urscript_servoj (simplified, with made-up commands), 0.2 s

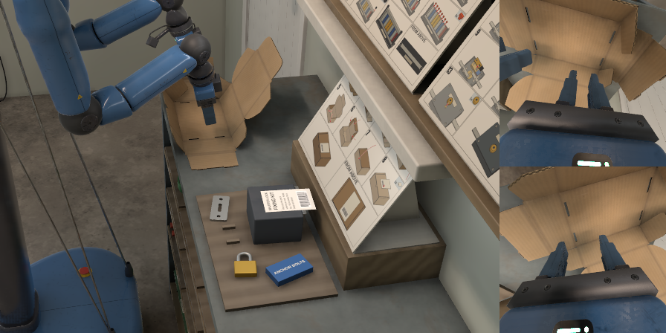R joints -23 4 107 9 -95 28, 462 -13 88, 19 25 -95, 3 97 26, 58. L joints -11 -3 121 2 -100 11, 458 135 129, 31 -9 -95, 2 100 -9, 23. Torso joints 769. Base. Camera 160 -1668 1124, 20 79 -59, 97 -22 3
right: servoj([-0.4043, 0.0679, 1.8588, 0.1600, -1.6510, 0.4905])
right: rq_move(98)
left: servoj([-0.1895, -0.0443, 2.1185, 0.0348, -1.7517, 0.1973])
left: rq_move(192)
set_torso([0.769])
set_base([0.000, 0.000, 0.0000])

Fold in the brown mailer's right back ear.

right: servoj([-0.1946, 0.0150, 1.8776, 0.3352, -1.5983, 0.3152])
right: rq_move(207)
left: servoj([-0.2572, 0.0085, 1.9443, -0.0195, -1.7533, 0.2340])
left: rq_move(105)
